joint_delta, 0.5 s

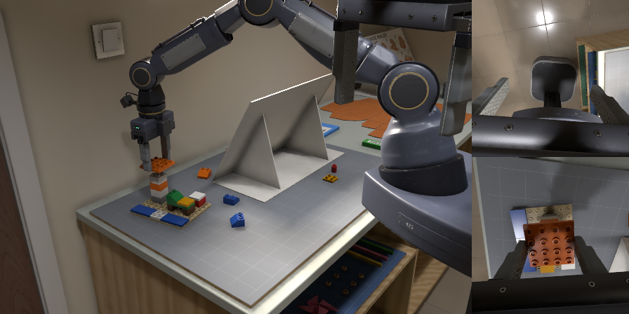R joints 49 45 -2 58 -13 61 19, 416 -647 130, 0 0 -100, -90 -43 0, 63. L joints -31 28 -1 68 -17 94 30, 469 71 454, 0 0 -100, 0 -100 0, 110. Torso joints 573. Base. Camera 812 327 577, -50 -77 -39, -83 56 -3

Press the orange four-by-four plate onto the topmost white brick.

R501514498496500488500490 L500501500499500501500500 B500500500
